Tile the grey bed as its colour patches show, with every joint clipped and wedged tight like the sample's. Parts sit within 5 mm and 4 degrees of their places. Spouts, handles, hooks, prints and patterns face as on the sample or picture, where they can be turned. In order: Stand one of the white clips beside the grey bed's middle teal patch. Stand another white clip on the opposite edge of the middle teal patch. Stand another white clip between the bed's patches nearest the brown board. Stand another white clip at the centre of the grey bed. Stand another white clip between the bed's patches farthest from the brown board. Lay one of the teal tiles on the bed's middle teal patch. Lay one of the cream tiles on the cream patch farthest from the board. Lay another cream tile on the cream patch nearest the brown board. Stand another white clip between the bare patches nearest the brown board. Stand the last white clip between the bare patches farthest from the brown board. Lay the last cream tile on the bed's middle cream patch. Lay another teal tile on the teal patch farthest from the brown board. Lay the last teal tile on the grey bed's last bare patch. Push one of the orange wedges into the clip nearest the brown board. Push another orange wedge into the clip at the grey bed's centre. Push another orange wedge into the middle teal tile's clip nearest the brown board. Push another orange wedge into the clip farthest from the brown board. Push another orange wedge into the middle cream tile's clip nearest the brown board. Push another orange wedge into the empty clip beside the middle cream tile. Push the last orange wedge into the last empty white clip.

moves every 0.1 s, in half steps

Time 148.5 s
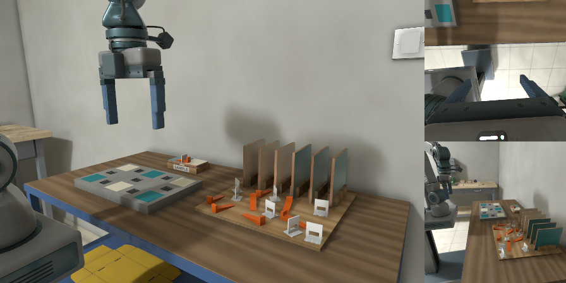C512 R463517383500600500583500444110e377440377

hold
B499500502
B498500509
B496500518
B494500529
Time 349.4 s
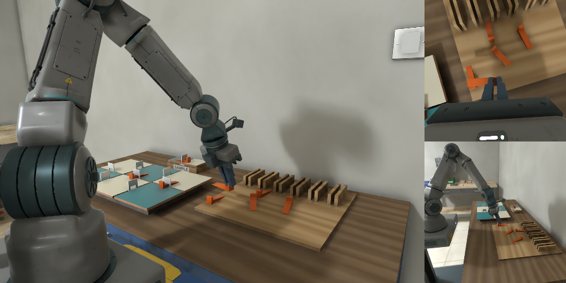C512 R510571450529593524565500424007e436455413

R434498581500488500500
R434500581500488500500
R434498584501490501500e450520518
R435498583501488501500e452520516
R437498581500488500500e453524518
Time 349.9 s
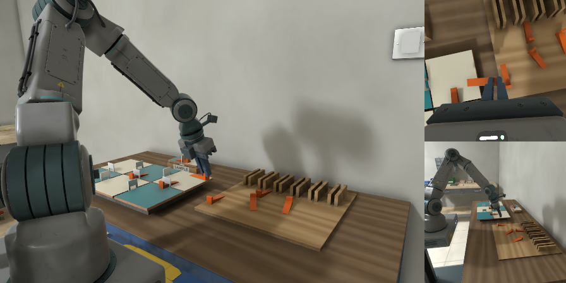C512 R492571472525593527572500431007e421460419

R435498580500488500500
R437500578501490499500
R443506573501490499500
R450514563500490500500
R463524548
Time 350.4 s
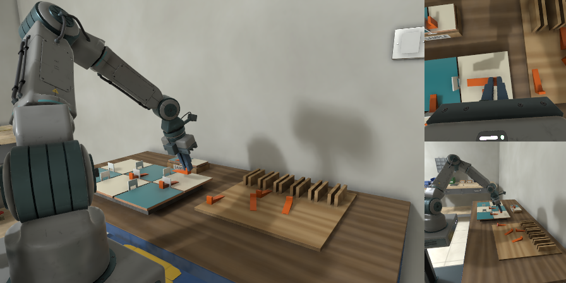C512 R477573491524593529578499438007e410469424

R477528531501496501500
R487526515
R496518504
hold
R500502500
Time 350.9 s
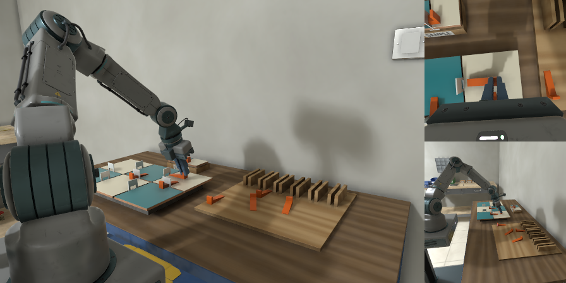C512 R475577494523593529579500438007e409473427

hold
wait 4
R496504501503498503500
R487508504504498504500
R480508508504498504500
R477506514503498503500
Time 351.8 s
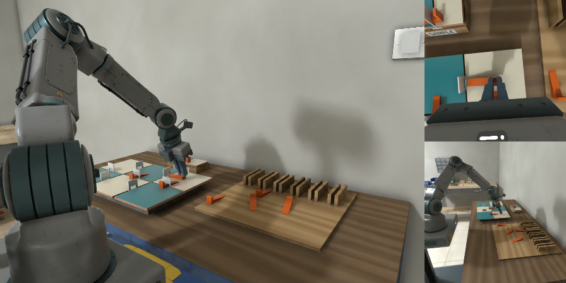C512 R473579494521593531579503439007e410472427

R476504518
R474502519500500500500e484510501
R473504518e483512503
R477508517499500499500e483514505
R481510515
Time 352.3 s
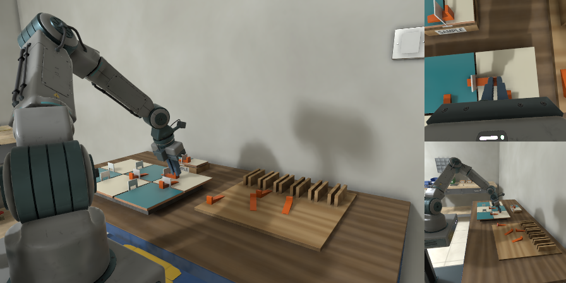C512 R466579499521593532580503440007e406474428

R481514515
R480516517
R474516519
R469518525503498503500
R464518526
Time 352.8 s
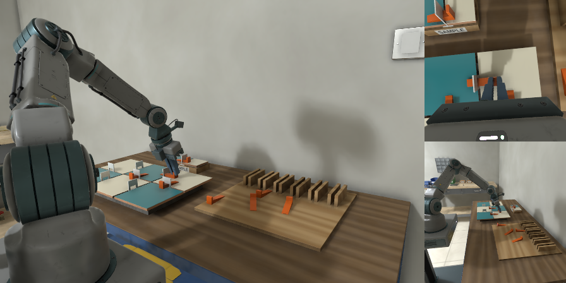C512 R466579500523593530579500439007e403477429

R466518525
R469518522
R470518521
hold
hold
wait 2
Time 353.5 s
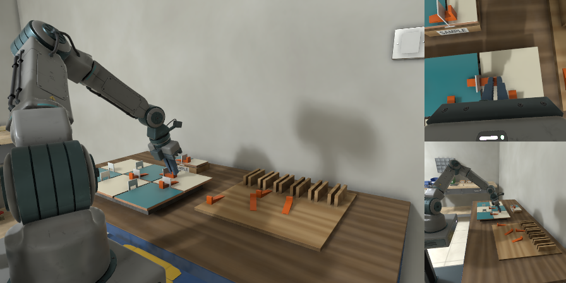C512 R465579501524592530579500438007e401478429

R467520524
R463520525
R460520528
R459522529e491512506
R459522529e487516507
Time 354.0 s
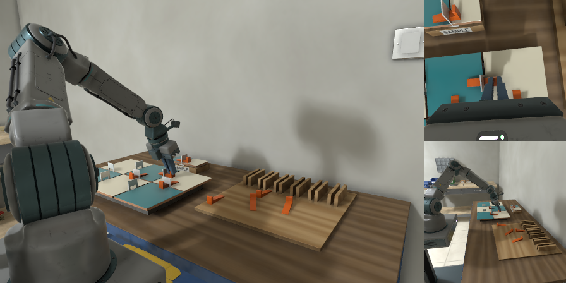C512 R462579503524592530578500438007e399479429

R460522528e490516507
R463522525e496510504
Re503504503
hold
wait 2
R474522517
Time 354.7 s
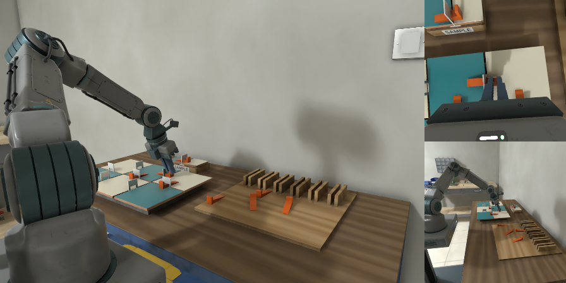C512 R461579503524592530578500438007e397482429

R481520512503494506500
R487520507501494504500
R493518504500496503500
R496514501
R497510500497498503500
